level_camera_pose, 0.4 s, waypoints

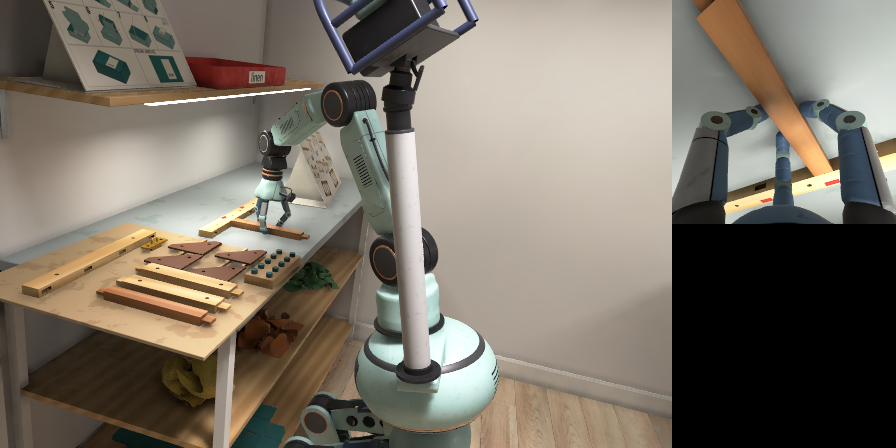R -143 520 1519, 0 100 -1, -96 0 -27, 37, tips 0 -26 146, 26 13 147, -22 11 145. Base. Camera 534, 4 31 95, 99 -12 0
R464630630500600499404500473037t500500500i500500500m500500500 B500500500

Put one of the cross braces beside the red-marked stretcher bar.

R464630630500600499404500474048t500493500i506503500m494504500
